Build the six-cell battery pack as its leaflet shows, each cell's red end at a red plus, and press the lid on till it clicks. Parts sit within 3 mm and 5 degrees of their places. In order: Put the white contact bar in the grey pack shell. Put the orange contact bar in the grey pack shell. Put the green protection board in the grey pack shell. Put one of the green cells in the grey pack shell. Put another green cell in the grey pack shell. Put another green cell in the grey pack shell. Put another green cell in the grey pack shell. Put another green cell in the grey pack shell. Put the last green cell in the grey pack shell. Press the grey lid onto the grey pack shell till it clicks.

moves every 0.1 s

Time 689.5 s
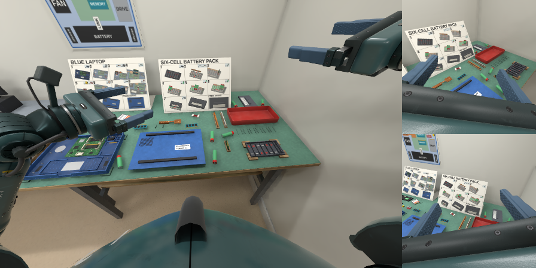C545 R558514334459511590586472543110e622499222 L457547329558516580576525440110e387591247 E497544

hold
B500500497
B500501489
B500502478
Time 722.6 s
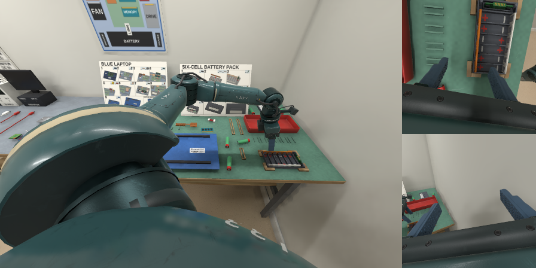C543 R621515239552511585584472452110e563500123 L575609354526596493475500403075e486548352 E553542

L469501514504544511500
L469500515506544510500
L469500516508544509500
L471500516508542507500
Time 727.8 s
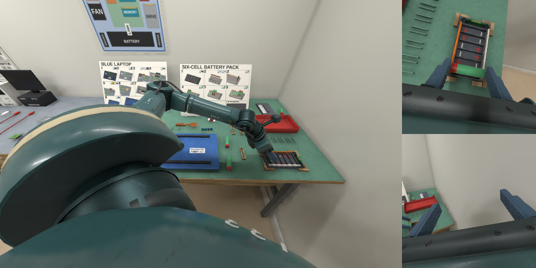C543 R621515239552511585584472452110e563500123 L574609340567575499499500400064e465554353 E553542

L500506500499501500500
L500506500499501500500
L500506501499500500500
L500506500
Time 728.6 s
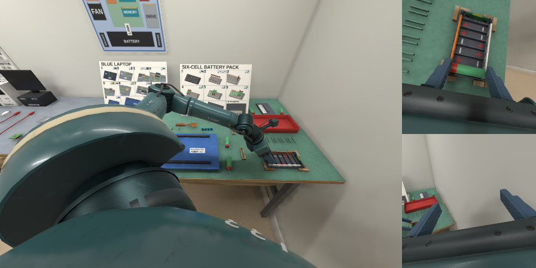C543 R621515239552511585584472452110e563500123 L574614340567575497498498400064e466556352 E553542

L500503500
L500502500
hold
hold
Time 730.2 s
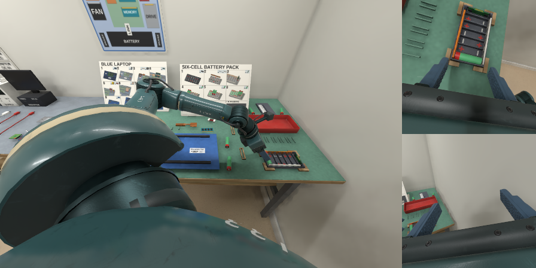C543 R621515239552511585584472453110e563500123 L563607340562578499501498400074e458551352 E553542

L439498501500495509500
L433501501499495510500
L431502501499495510500
L431502501499495510500
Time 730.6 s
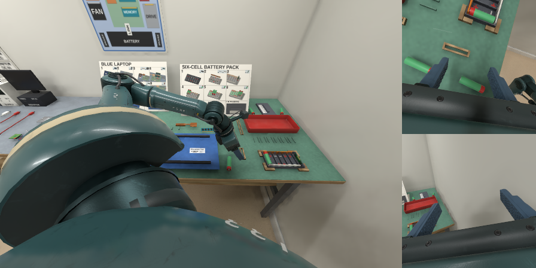C543 R621515239552511585584472453110e563500123 L539607340552585503508498400074e437546346 E553542

L431502500499494511500
L431502500499494511500
L431502501499495511500e452485462
L431501501498495510500e455486456
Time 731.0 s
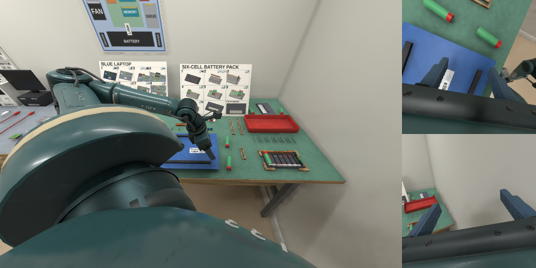C543 R621515239552511585584472453110e563500123 L507607340537593506517499401074e417538333 E553542

L431501500498495510500
L430501500498494511500
L431502500498494511500
L431501501497494510500e478482451
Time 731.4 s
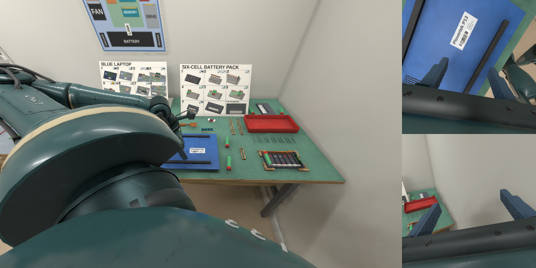C543 R621515239552511585584472453110e563500123 L479608340523597506525499403074e402531312 E553542

L431501501497495510500e482483452
L431501500497495510500e487483455
L431501499497494510500e492483459
L434500500497494510500e495485465
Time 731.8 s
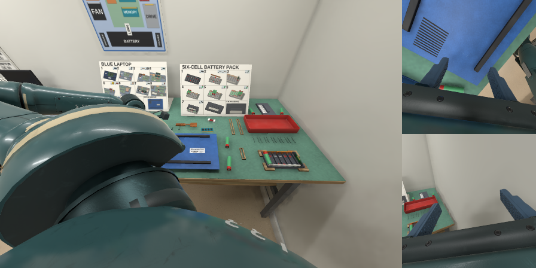C543 R621515239552511585584472452110e563500123 L454609340512599503532499405074e396524293 E553542

L439500500498495509500e499487473
L452500500498497508500e499490481
L467500500498498505500
L482500500499498503500
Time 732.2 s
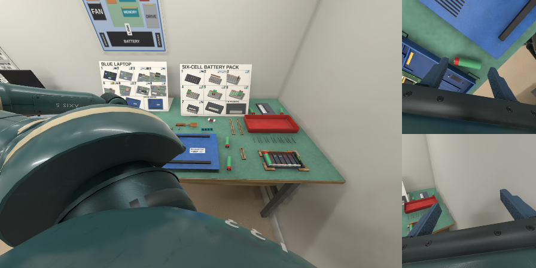C543 R621515239552511585584472452110e563500123 L432609340501600500537499407074e395520284 E553542

hold
hold
hold
hold
L500505499
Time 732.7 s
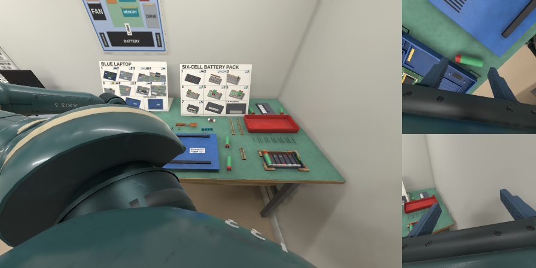C543 R621515239552511585584472452110e563500123 L431609340500600500538500408074e396519283 E553542

L500510499
L500517499500501500500
L500520498
L500519498
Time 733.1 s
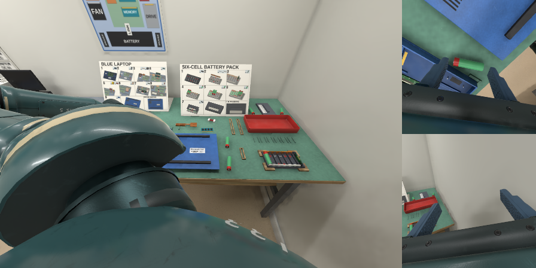C543 R621515239552511585584472453110e563500123 L432615339500600500537500407074e395521286 E553542

L501515499
L501510500
L501506501
hold
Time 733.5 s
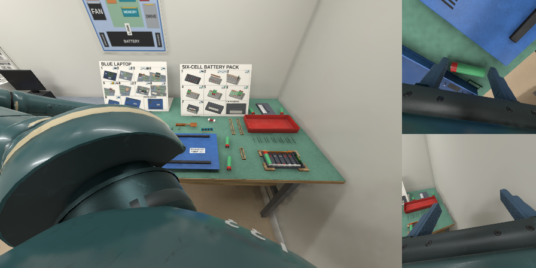C543 R621515239552511585584472452110e563500123 L432620339500600500537500407074e396522289 E553542

L500501500500500500479
hold
hold
hold
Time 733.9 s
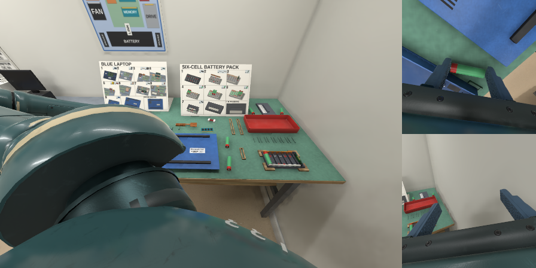C543 R621515239552511585584472452110e563500123 L432620339500600500537500407064e396522289 E553542

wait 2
L500495500
L501489500e499499493
L503481500
L507475500
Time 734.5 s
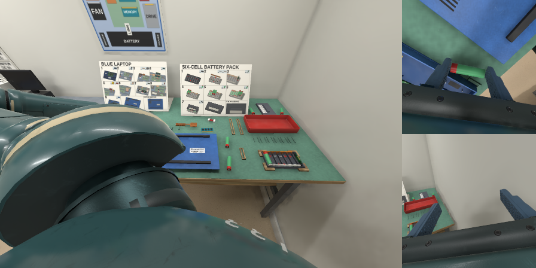C543 R621515239552511585584472452110e563500123 L432617339500600500537500407064e395521287 E553542

L518475500501501498500
L532480501502503496500
L548488501502504494500e499508514
L560494501502505492500
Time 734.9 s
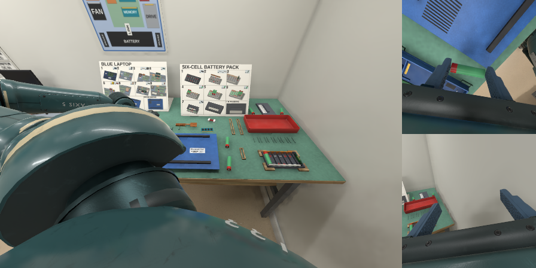C543 R621515239552511585583472452110e563500124 L441607339503600502535501406064e396521288 E553542

L566497501503505491500
L568498500503505491500
L568498500503505490500e513520545
L568498500502505490500e517522548
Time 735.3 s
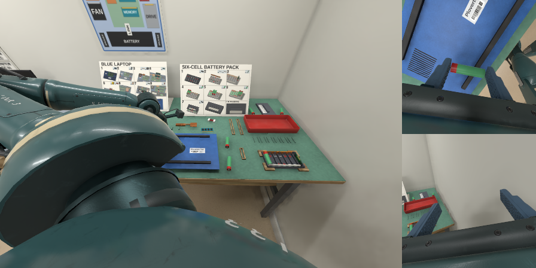C543 R621515239552511585584472452110e563500124 L472606340517598505527500404064e399527305 E553542

L568498500502505490500e523523550
L568498500502506491500
L567498500502506491500
L567497500502505491500
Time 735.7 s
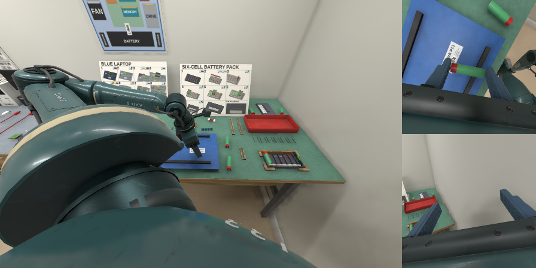C543 R621515239552511585583472452110e563500123 L501605340530595506519500402064e411536327 E553542

L567497500502505490500
L568498500502505490500
L568498500502505490500
L567497500501505491500
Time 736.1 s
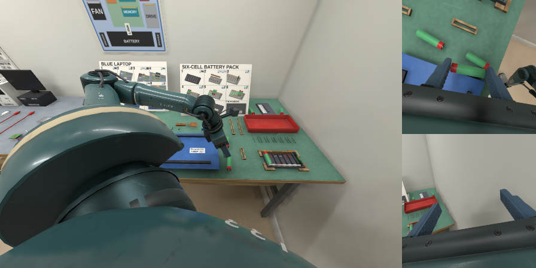C543 R621515239552511585583472452110e563500123 L529604340543590506512500401064e431543343 E553542

L567497500501505491500
L567497500501505490500e552511518
L567498500501506490500
L565498501501505490500
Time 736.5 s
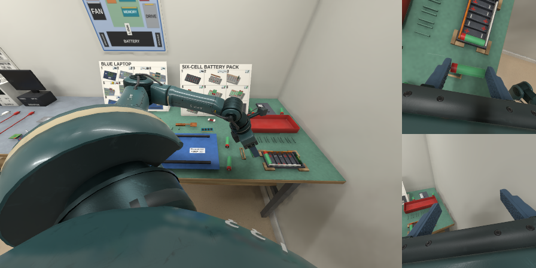C543 R621515239552511585583472452110e563500124 L557602339555583502504500400064e453549352 E553542

L559501501501504491500
L549505501501504493500
L534511501501503495500
L519516501
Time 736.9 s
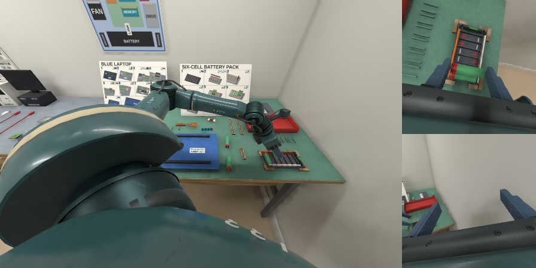C543 R621515239552511585583472452110e563500124 L578604339563577499499500400064e470554353 E553542

L507515502500500498500
L501510502500500499500
L499506501
hold
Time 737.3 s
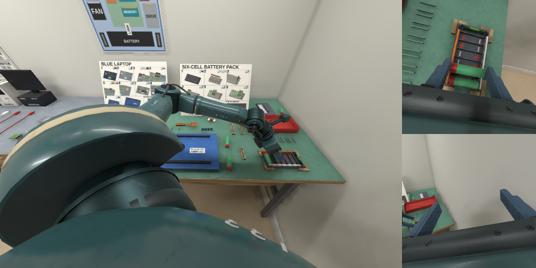C543 R621515239552511585584472452110e563500123 L580609339565576499498501400064e471556352 E553542

hold
hold
L499501501
L499502501499501500500
L500503501
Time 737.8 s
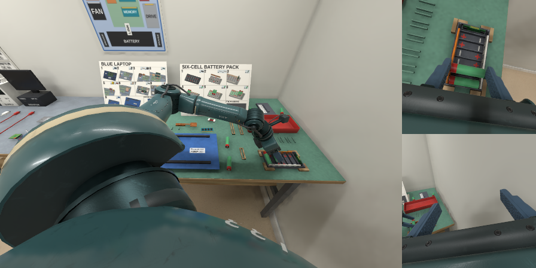C543 R621515239552511585584472452110e563500123 L580609340564576498498500400064e471556352 E553542

L500505501499500500500
L500506500499500500500
L500506500
L500506499
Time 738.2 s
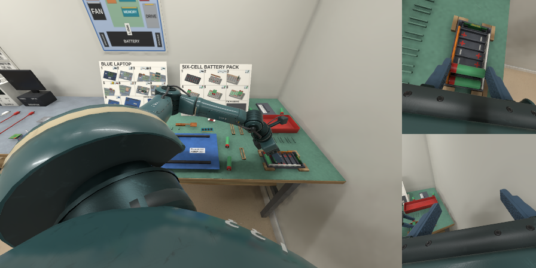C543 R621515239552511585584472452110e563500123 L580612340564576498498499400064e471557352 E553542

L500506500
L500506500e501499500
L500506500
L500505500
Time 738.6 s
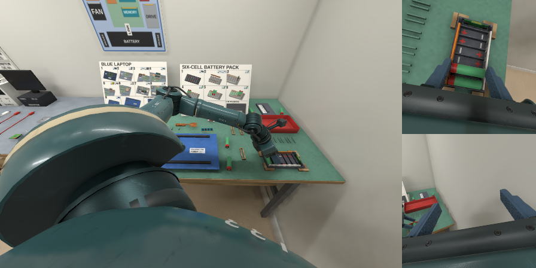C543 R621515239552511585584472452110e563500123 L580615340564576498498499400064e472558352 E553542

hold
L500501500
L500501500
hold
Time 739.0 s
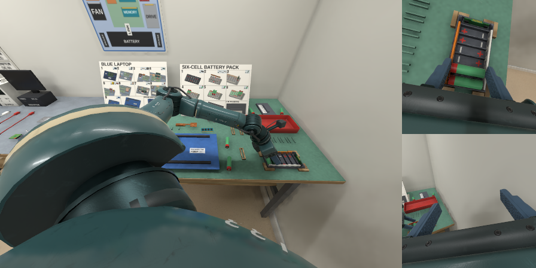C543 R621515239552511585584472452110e563500123 L580615340564576498498499400064e472558352 E553542

hold
L500500500499500500514
L500500500499500500510
hold
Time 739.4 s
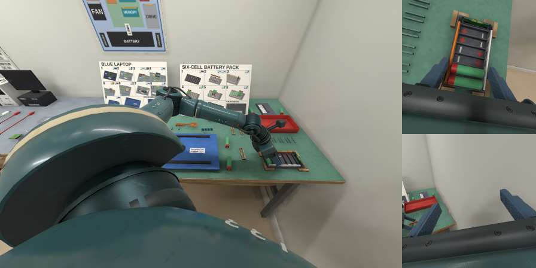C543 R621515239552511585584472452110e563500123 L580615340564576497498498400074e472558352 E553542

hold
hold
L500497500
L500493500
L497488500
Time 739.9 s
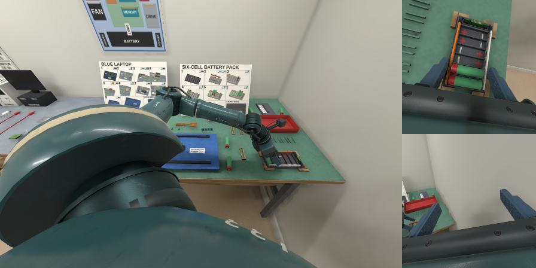C543 R621515239552511585584472452110e563500123 L580614340564576497498498400074e472558352 E553542

L493483499500501500500
L481482499500502500500
L468485497501503501500
L453492496501504501500
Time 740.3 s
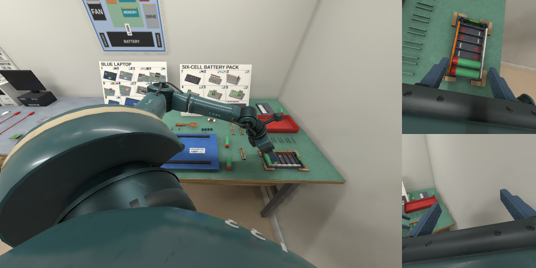C543 R621515239552511585584472453110e563500123 L572608339564577496495499400074e464554352 E553542

L444497495500505501500
L437500495500506502500
L436501495500506502500
L439501495501506502500
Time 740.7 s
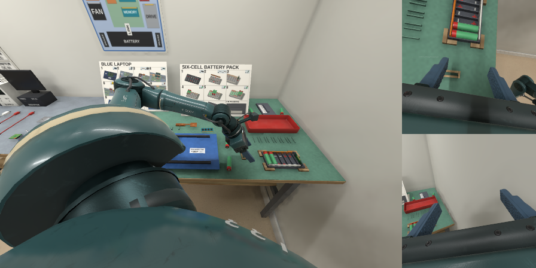C543 R621515239552511585584472453110e563500123 L548607337562578492488500401074e440548348 E553542

L444502495500505501500
L455501496500504501500
L469501497500503501500
L484501498
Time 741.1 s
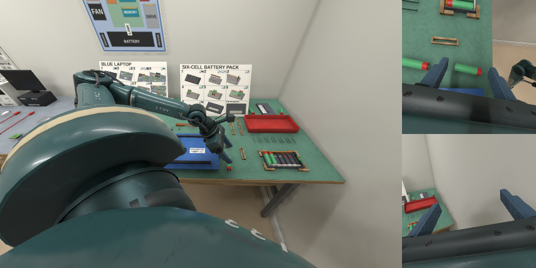C543 R621515239552511585584472453110e563500123 L529607335561579489482500402074e424541339 E553542

hold
hold
hold
L503504499
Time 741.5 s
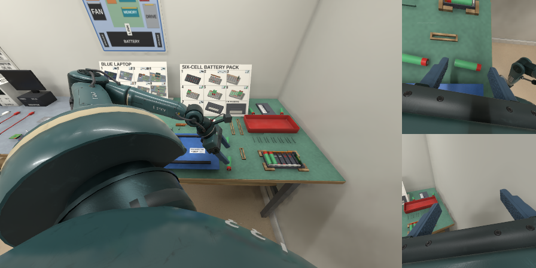C543 R621515239552511585584472452110e563500123 L527607335560579489482500402074e423541338 E553542

L506509498
L508515497500501501500
L510519497
L508518498
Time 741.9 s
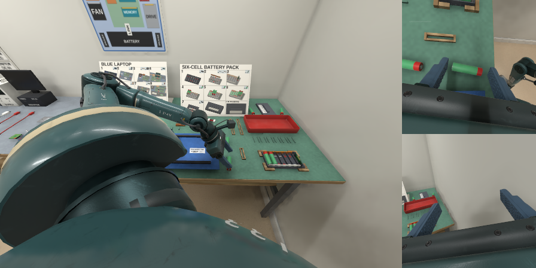C543 R621515239552511585584472452110e563500123 L531614334559580488480500402074e427543341 E553542

L505515498
L503510499
L502506500
hold
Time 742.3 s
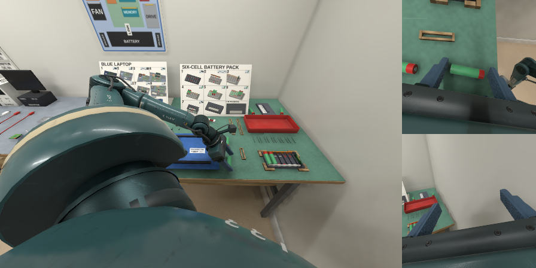C543 R621515239552511585584472452110e563500123 L532618334559580488481500402074e430546343 E553542

L500500500500500500479
hold
hold
hold
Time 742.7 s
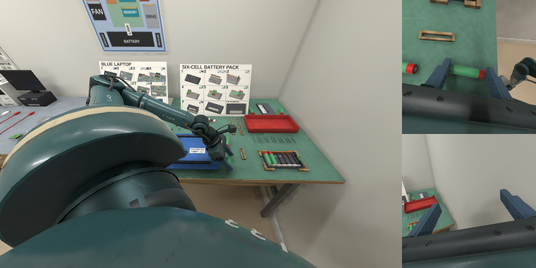C543 R621515239552511585584472452110e563500123 L532618333559580488481500402064e430546343 E553542

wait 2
L500496500
L500491500
L501483500
L504477500
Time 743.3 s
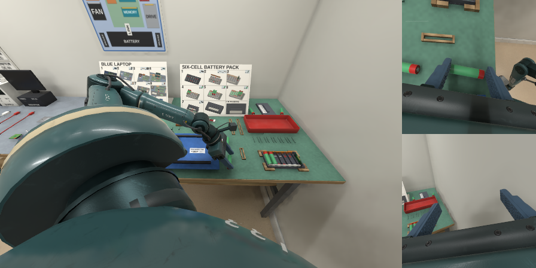C543 R621515239552511585584472452110e563500123 L532614333559580488481500402064e429545342 E553542

L514475502500499499500
L525478503500498498500
L540484504500496498500e530509516
L551490505500495498500e544510520
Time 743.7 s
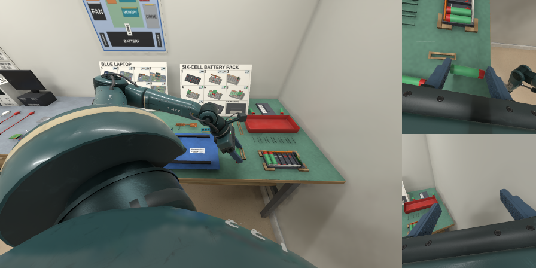C543 R621515239552511585584472452110e563500123 L539606334561579489483500402064e435546345 E553542

L558494506500495497500e552511519
L560496506500494497500e554512515
L561496506500494497500
L560497506500494497500
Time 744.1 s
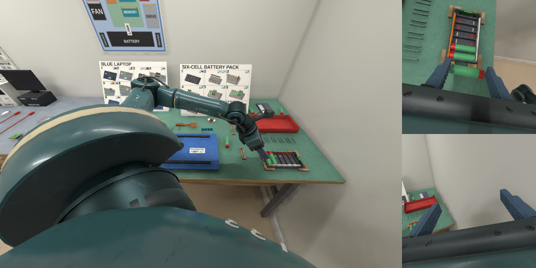C543 R621515239552511585583472452110e563500123 L564603337564576494491500400064e458551352 E553542

L552501506500495497500
L541506505501496497500
L527512503501497498500
L515515501
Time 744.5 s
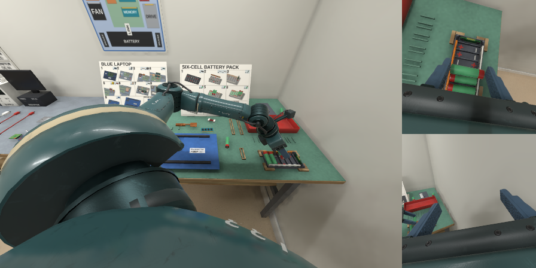C543 R621515239552511585583472452110e563500123 L585605339567574499497501400064e474555352 E553542

L505514501500499499500
L501510501
hold
hold
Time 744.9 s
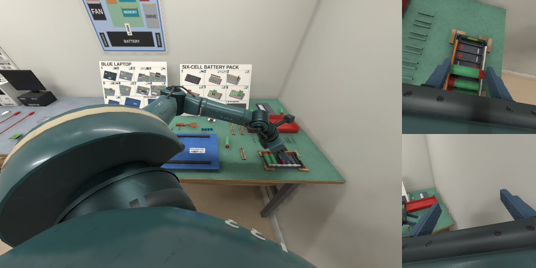C543 R621515239552511585584472452110e563500123 L586609339568573499498501400064e476558352 E553542

hold
L499501500
L499502500501500500500
L499504499
L500505499501500501500
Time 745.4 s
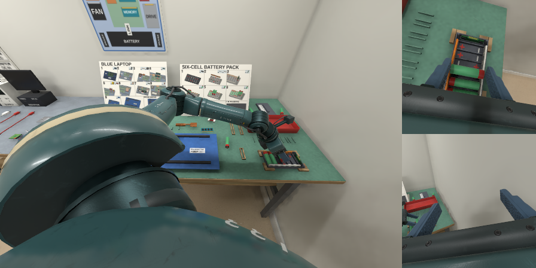C543 R621515239552511585584472452110e563500123 L586610339568573500498502400064e475558352 E553542

L500506499501500501500
L500506500501500500500
L499507500
L499506500
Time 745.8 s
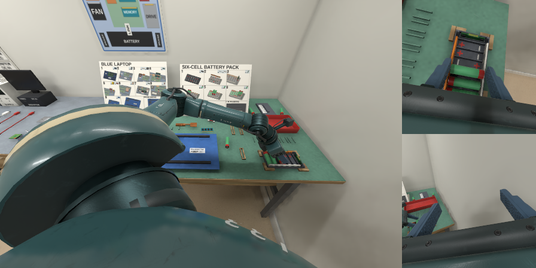C543 R621515239552511585584472452110e563500123 L586612339568574501498503400064e476559351 E553542

L500506500
L500506500
L500505500
L500503500
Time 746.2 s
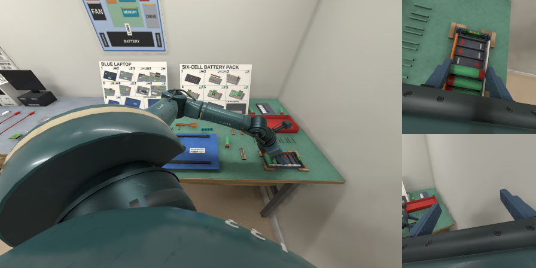C543 R621515239552511585584472452110e563500123 L586614339568574501498503400064e476560351 E553542

L500502500
hold
hold
L500500500500500500514
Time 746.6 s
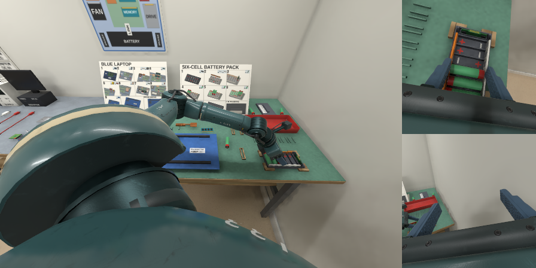C543 R621515239552511585584472452110e563500123 L586615339568574501498503400064e476560351 E553542

L500500500500500500510
hold
hold
hold
L500497500
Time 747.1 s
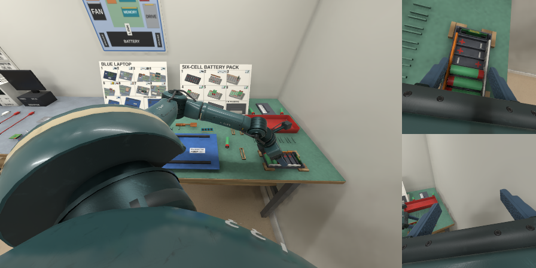C543 R621515239552511585584472452110e563500123 L586615339568574501498503400074e476560351 E553542

L500494500
L498488501
L494484503
L485482508500501501500
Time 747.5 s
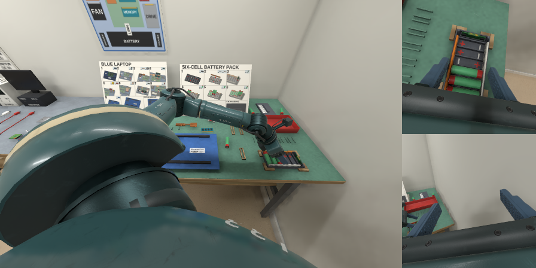C543 R621515239552511585584472452110e563500123 L585611340568574501498503400074e474559352 E553542

L474485513500502501500e473484504
L462491519500503501500
L452496523499504501500
L446500526499505501500
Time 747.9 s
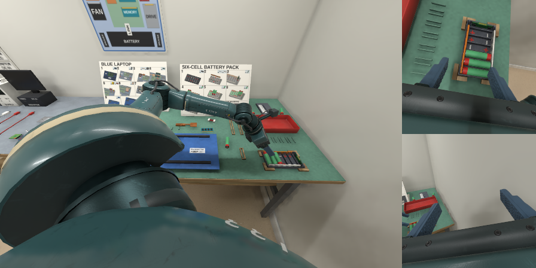C543 R621515239552511585584472453110e563500123 L570607347566575498494503400074e460553352 E553542

L444501527499505501500
L444501527499505501500
L444501527499505501500
L448501526499504501500
